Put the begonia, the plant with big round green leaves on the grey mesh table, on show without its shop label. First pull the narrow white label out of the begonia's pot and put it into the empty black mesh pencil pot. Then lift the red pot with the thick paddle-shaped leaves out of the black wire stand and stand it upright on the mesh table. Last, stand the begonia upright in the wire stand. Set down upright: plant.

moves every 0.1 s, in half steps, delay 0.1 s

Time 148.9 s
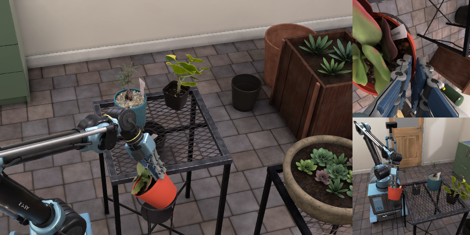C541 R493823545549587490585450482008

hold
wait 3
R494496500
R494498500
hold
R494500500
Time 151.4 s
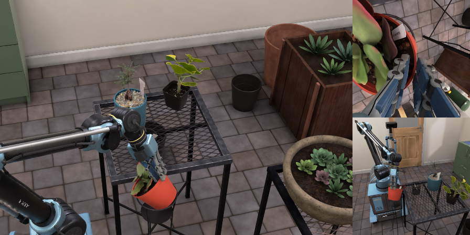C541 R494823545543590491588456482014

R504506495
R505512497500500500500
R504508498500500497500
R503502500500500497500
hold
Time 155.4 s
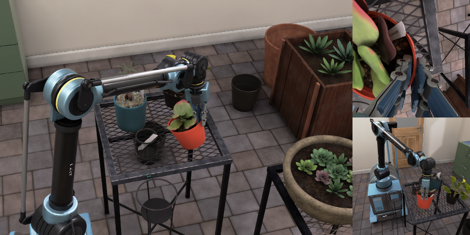C541 R533816609513599497597487480008

R517508496504500517500
R518510494504500517500
R518510494503500518500
R518512494504500517500
R517510496502500515500
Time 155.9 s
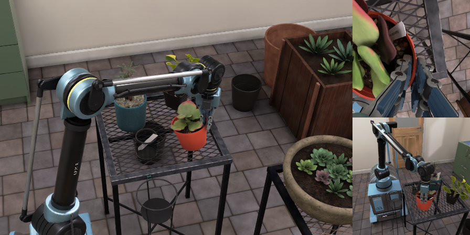C541 R538819607497600501598503480008

R514510496501500514500
R513510498502500513500
R511510496502500513500
R511510496502500510500
R508510497501500508500
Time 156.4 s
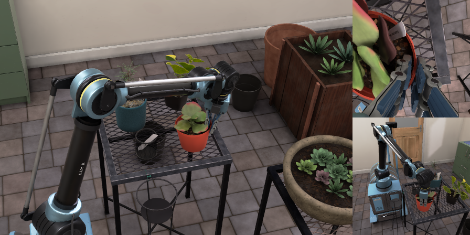C541 R542823607484599504597516480008

R507508498501500508500
R506508500500500506500
hold
hold
hold
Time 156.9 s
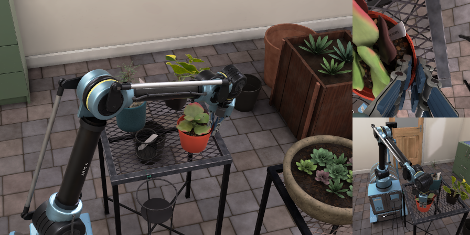C541 R543824606479598505596521481008

hold
hold
hold
R500508500497502500510
R503508500497502500507
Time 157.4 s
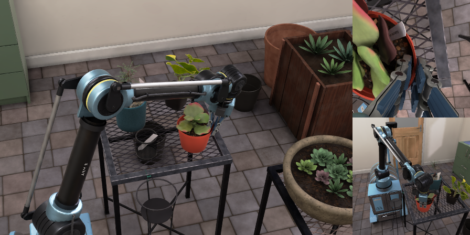C541 R543824606479598505596521481008

hold
hold
hold
hold
hold
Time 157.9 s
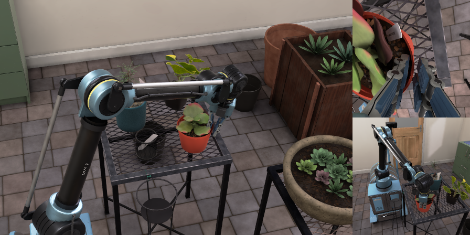C541 R544825606479598504596522480015

hold
R502486501502500504500
R503466500502500510503
R504442498502500510500
R501424498500502506500
R496412502500510500500
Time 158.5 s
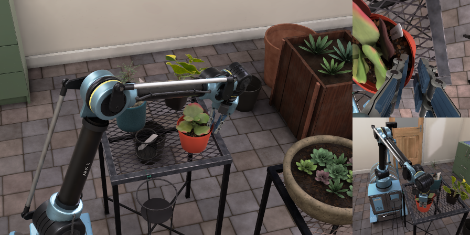C541 R545817606473596505594527481018

R490406505498518496500
R484414510497528495500
R481428513498536496500
R481438513500542497500
R481440513500542497500
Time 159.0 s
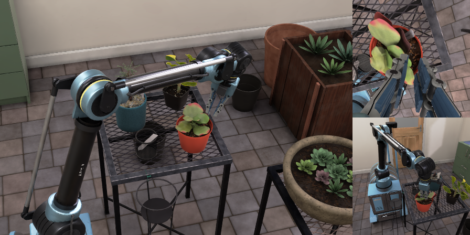C541 R542798608477597508590524464018

R476444516498542499500
R469450518500540500500
R462460523500540500500
R456468526502540501500
R450476530502542501500
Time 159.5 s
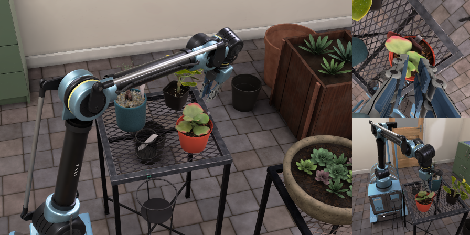C541 R536786612482597515571523434018

R444482531502542501500
R440484533502540501500
R440486533503540503500
R439486534505540504500
R440488535505540504500
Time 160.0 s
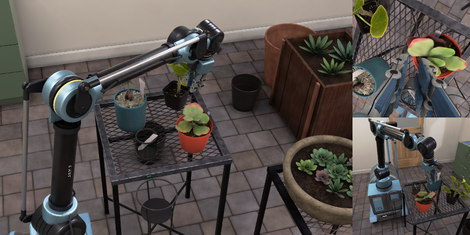C541 R523781620487597521543525413018

R443490535503540505500
R444494534503540505500
R450506539505540507500
R458518543506540505500
R468536546505540507500
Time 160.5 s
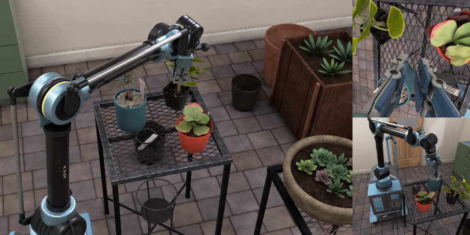C541 R508781630492596528505529404018

R474548549506538508500
R482564554506538508500
R486570556508540507500
R490574557506540508503
R490574555508538509500
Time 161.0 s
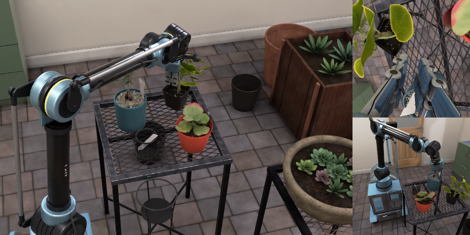C541 R503796644498594535470533410018

R491578553508534509500
R492578552508528507500
R494568540505516504500
R496550526502506501500
R497526513
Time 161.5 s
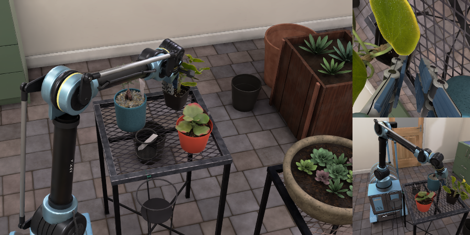C541 R502815656501592540449534421021

R498508506
hold
R498498499
hold
R497506503
R497520513500502500500
R496532520
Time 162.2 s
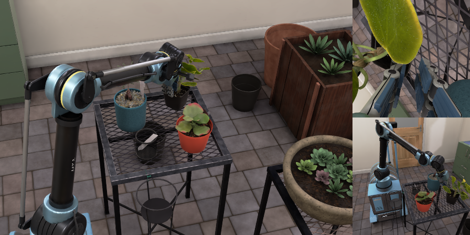C541 R502819657501592539449534421021

R496536520
R497536516
R500534516
R499524513496500502491
R498510506489500506500
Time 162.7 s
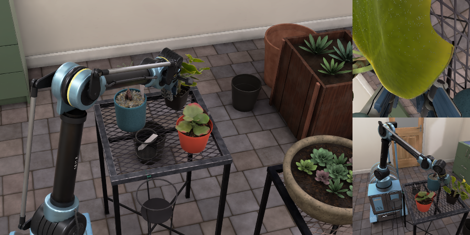C541 R501828662501592539448534422021

R499500502482500511487
R500496500481500513500
R500498500485500511500
hold
hold
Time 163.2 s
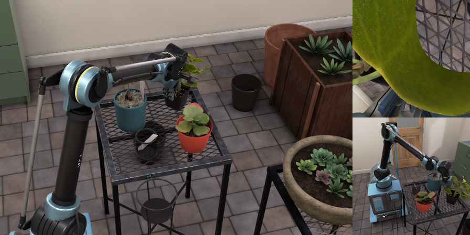C541 R502829663493596528446520418003

R497496500
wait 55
R497498500
hold
hold
R497496500498500499500
R497496500498500499503
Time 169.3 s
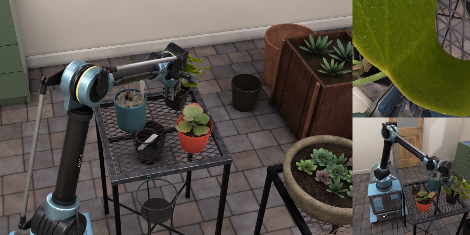C541 R501829663493596527446519418003

hold
hold
R497498500500500500492
hold
hold
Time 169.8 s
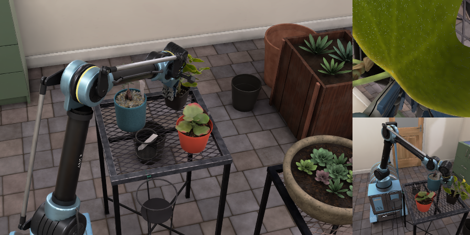C541 R501829663493596527446519418002

R500498500
hold
hold
hold
R497478500
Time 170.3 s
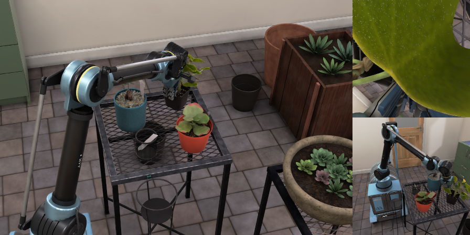C541 R502829663493596527446519418003

R495454496502502501500
R494428482503504500500
R493412465
R488402447501506498500
R486400437501508498500
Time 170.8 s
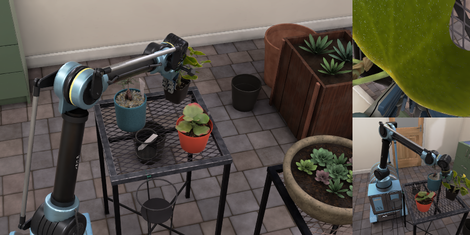C541 R500812657493596527443519420003

R485400429501510498500
R485400429500508500500
R485402429500508500500
R485402432500508500500
R485406426501510498500
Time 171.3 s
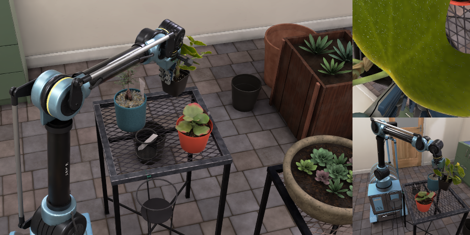C541 R497788639495596527437518424003

R484412420500510497500
R481424409500512497500
R479440399500512500500
R477460390500512500500
R478478385498514499500
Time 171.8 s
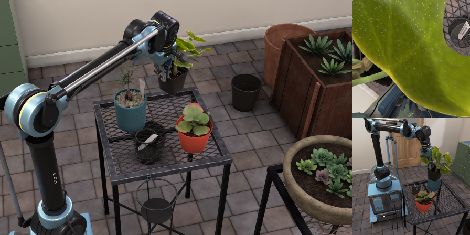C541 R493771616498596528430518431003

R478490382498514499500
R478496382498514499500
R478504382501514498500
R476514384500514497500
R478532388498514499500
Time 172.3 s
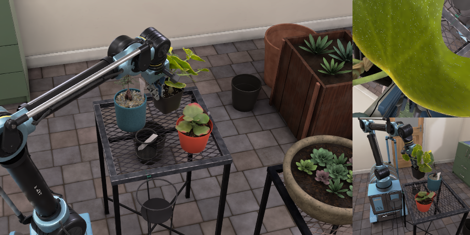C541 R489771589502596528422519440003

R480550398498514499500
R482570408500512500500
R483582419500510497500
R485590426498508499500
R485592429498508499500
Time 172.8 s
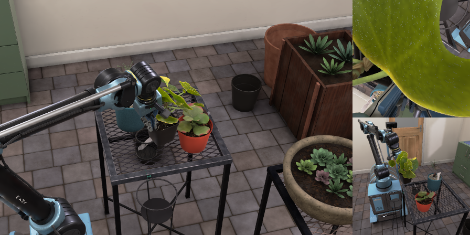C541 R484789564505596528416519449003

R487594430498508499500
R487594430500508497500
R487594430500508497500
R487594430500508497500
R489594443498508499500
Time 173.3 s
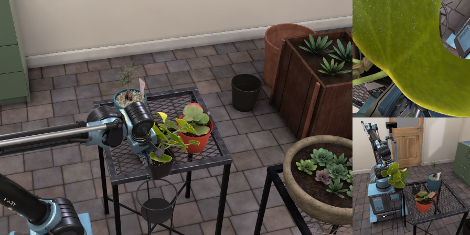C541 R481812548506596528413519454003

R490596460
R494596479498502499500
R497594492
R498584499
R498570499
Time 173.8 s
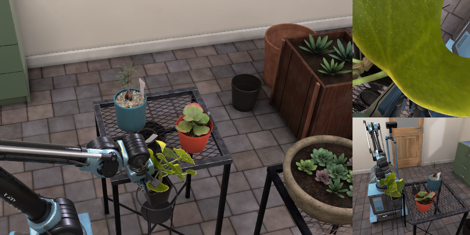C541 R480839541507596527412519457003

R498550499
R498534499
R498526499
R496524499
R497522500
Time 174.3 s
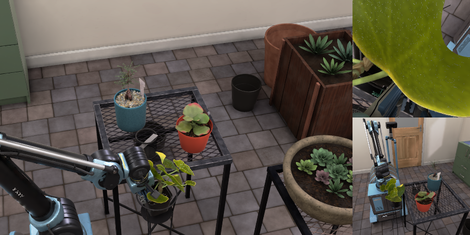C541 R480850541507596527412519457003

R497520500
R498510499
R497502497
hold
hold
R498496499
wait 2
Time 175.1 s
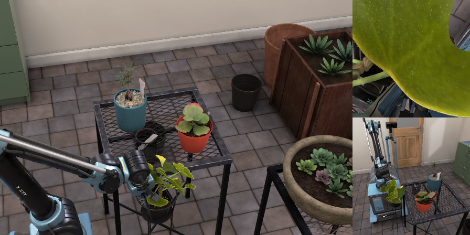C541 R480853541508596527412519457003

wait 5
R497498500500500500510
R497498500500500500506
hold
hold
R494496498
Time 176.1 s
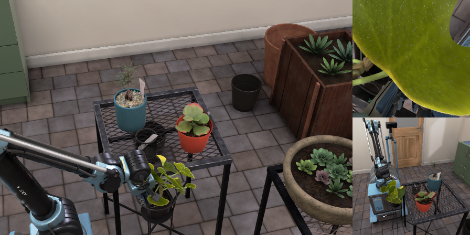C541 R481853541507596527412519457010

R492484493
R489464488503502497503
R486442480504502493500
R480428474506500487508
R475422471507500482500
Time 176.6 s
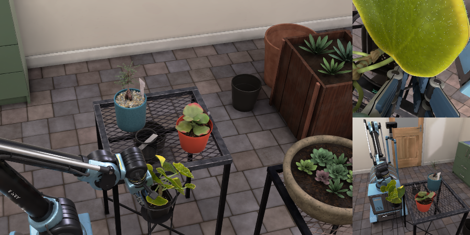C541 R479843538511595529413524457020

R472422471507500482500
R467416471507500485510
R458408472505500491500
R450404472502500494511
R449404474
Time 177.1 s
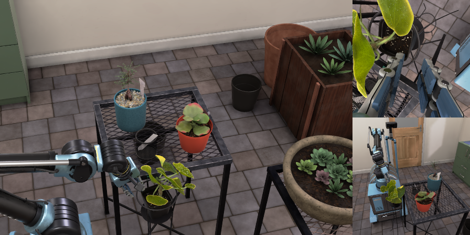C541 R471824531520592534415534459033

R453414478501500498505
R462434483
R475458489
hold
hold
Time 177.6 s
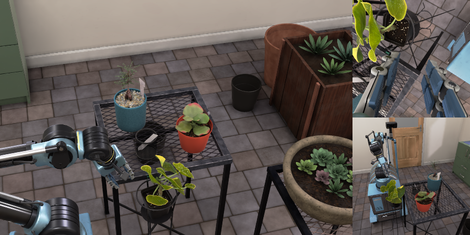C541 R462808527521592534416535459045

R498498499
hold
hold
hold
hold
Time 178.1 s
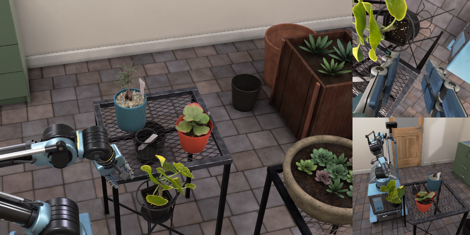C541 R462808527521592534416535459045

hold
hold
hold
hold
hold
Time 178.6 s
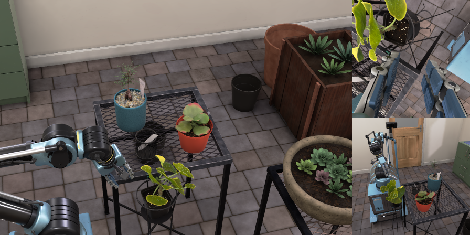C541 R462808527521592534416535459045

done
